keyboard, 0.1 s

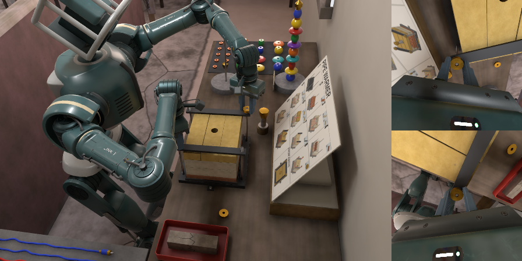R -126 796 815, 0 100 0, 44 0 -90, 29. L 112 795 963, 1 100 -1, -79 1 61, 28. Base. Camera 955, -6 68 73, 100 9 0

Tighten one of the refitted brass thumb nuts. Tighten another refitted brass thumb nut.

R> e12 x11 L> e12 x10
